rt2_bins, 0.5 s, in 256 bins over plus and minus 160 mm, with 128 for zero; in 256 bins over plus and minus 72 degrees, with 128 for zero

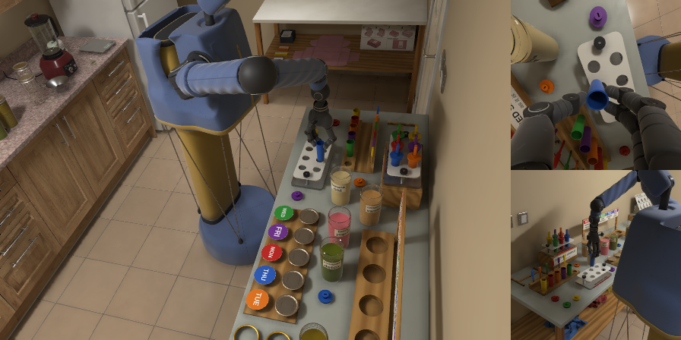R 579 -50 181, 0 0 -100, -98 20 0, 27, tips 0 -25 176, 15 24 178, -15 25 178. Base. Camera 1187 -1380 1397, -44 59 -68, 86 50 -11

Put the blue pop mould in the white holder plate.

0 83 88 124 128 128 128 235 128 128 128 128 128 128 128 128 128 128 128 128
